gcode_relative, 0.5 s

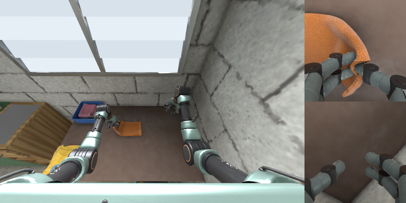R 578 -136 208, 10 17 -98, 70 69 19, 29, tips 0 -24 146, 12 23 147, -12 23 147. L 523 309 70, 0 -7 -100, 0 100 -7, 0, tips 0 6 142, 12 -6 144, -12 -8 145. Base. Head 0 50. Camera 132 1 858, 64 0 -77, 0 -100 0

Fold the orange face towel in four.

T1 G91 G1 X0.0 Y0.3 Z0.0 A0.0 B0.0 C0.0 S29.6
T2 G91 G1 X-0.2 Y15.1 Z-17.2 A-3.2 B0.2 C0.0 S0.0
